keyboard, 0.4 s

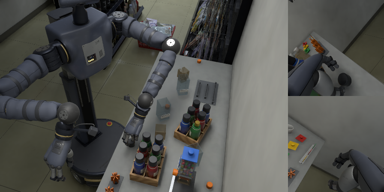R -264 836 463, 0 100 0, -37 0 -93, 38, tips 15 20 125, 23 74 125, 6 74 125, -10 40 66, -22 39 60. L -46 1066 779, 1 100 0, 56 0 83, 52, tips 15 -13 124, 24 -80 126, 6 -80 125, -10 -40 66, -21 -39 59. Base. Camera 1927, 1 70 71, 100 -2 0

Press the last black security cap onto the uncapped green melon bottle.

R> x1 L> d1 f12 x1
